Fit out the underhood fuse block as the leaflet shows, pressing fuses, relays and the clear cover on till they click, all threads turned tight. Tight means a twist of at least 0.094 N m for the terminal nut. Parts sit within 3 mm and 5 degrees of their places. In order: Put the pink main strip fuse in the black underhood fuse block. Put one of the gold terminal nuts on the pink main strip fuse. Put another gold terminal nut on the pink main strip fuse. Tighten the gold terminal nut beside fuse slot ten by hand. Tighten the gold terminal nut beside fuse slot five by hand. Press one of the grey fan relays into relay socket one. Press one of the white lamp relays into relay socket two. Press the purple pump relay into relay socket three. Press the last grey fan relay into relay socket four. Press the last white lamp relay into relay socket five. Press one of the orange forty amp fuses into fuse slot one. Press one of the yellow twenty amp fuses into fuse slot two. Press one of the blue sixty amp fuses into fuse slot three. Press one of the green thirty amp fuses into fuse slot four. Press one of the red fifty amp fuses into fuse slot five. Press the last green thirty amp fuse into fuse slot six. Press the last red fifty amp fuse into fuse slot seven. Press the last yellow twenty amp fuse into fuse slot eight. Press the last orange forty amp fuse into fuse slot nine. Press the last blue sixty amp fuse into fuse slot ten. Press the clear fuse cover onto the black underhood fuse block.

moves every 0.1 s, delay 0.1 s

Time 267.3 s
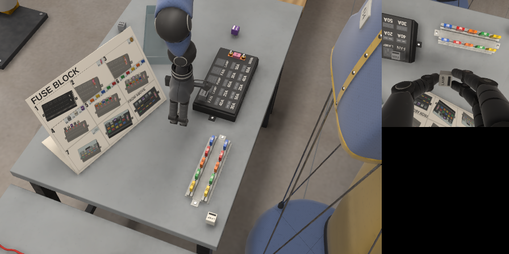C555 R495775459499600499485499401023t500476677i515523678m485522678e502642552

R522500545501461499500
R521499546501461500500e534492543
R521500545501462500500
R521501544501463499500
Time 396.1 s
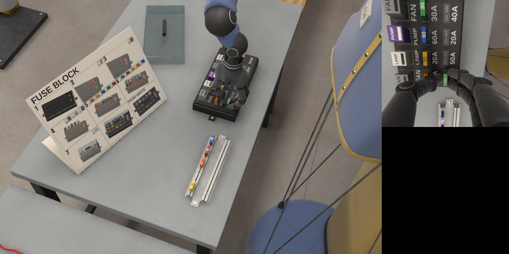C555 R534798487501600500592499460009t500483676i515515678m485516678e531665584

R501488499t500499501e501489503
R501486498t500495501i500505500m500504500e500489502
R498485494t500494501i500506500m500505500
R497486489
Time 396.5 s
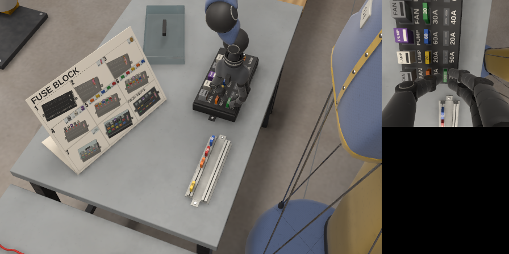C555 R534793487500600499592500460013t500482676i515517678m485517678e530662584

R493490481501499500500
R490494473i500501500
R486499464500499500500e471503469
R483504457e468506463
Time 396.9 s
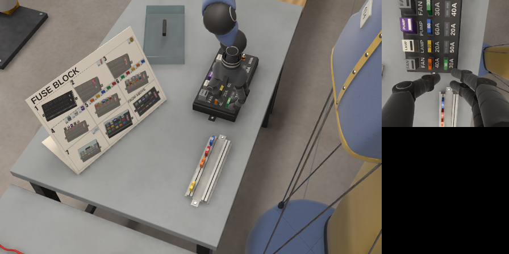C555 R531789479500600500592500461022t500477677i515522678m485521678e522660577

R481506453500498500500e467509457
R481506450e468510454
R482505452500499501500e472508456
R483504456500498501500
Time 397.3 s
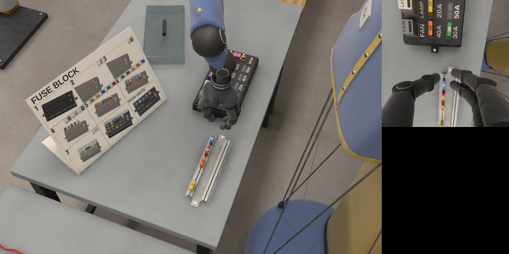C555 R522792459501600500593499463022t500477677i515522678m485521678e506664556

R486504463
R489504470
R493501479
R496500487
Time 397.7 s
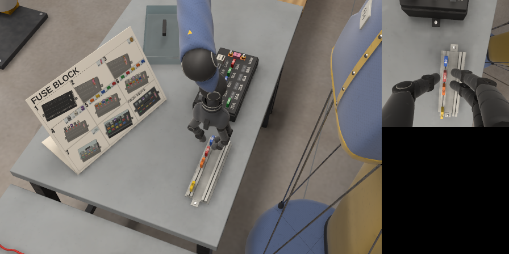C555 R515795443500600500593500464022t500477677i515522678m485521678e497667539

R498500493
R500499497
R501499499500499500500
hold
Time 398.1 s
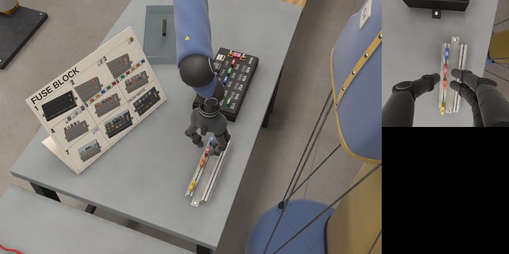C555 R514795439500600500593500464022t500477677i515522678m485521678e496668536

hold
hold
R501501500
R502505501
R503509503
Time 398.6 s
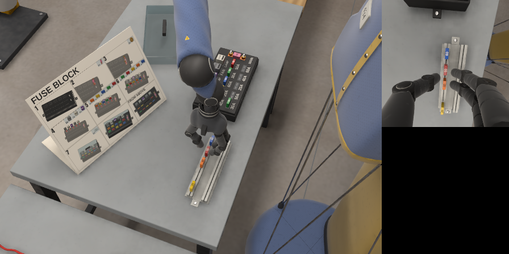C555 R514795440500600500594500465022t500477677i515522678m485521678e496668536

R503512504
R502514502
R502514501t500501500i500499500m500499500
R501510500t500504499i500496499m500497499e502504504
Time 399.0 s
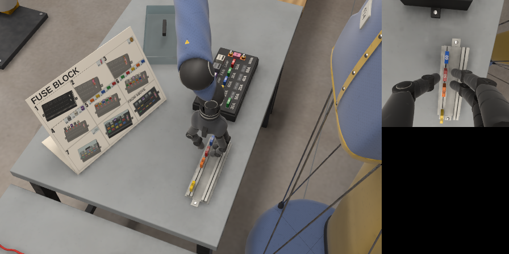C555 R515801441500600500594500465022t500477677i515522678m485521678e498672537

R501506499t500503500i500497500m500497500
R501502499t500505499i500496499m500497499
Rt500500501i500499500m500501500
Rt500499500m500500501
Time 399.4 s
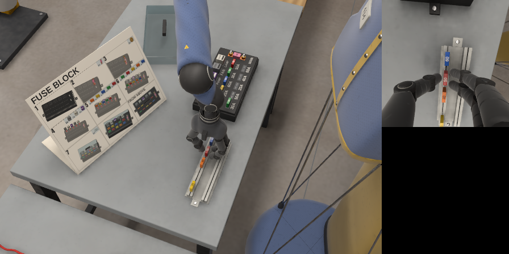C555 R515804442500600500594500465015t500481676i515519678m485519678e498674537

Rt500503500i500496500m500497500
Rt500505500m500496500
Ri500495500m500494500
Rt500505500i500495500m500495500
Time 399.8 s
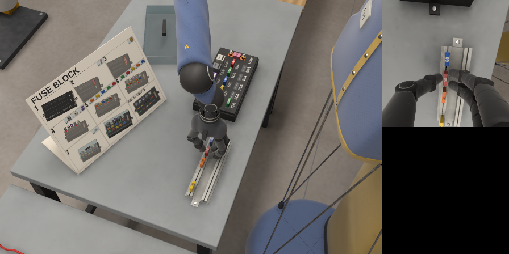C555 R515804442500600500594500465010t500483677i515516678m485517678e498674537

Rt500502500i500495500m500495500
Rt500503499i500499499m500498499
R501500499t500507497i500496498m500496498
Rt500511495i500493497m500493497
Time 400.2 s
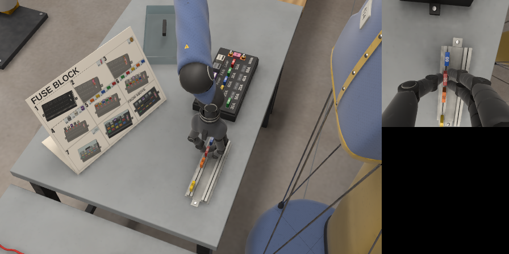C555 R515804442500600500594500465006t500485677i515513679m485514679e498674537

Rt500512494i500492496m500492496
Rt500512495i500491497m500491497
hold
Ri500491497m500491497
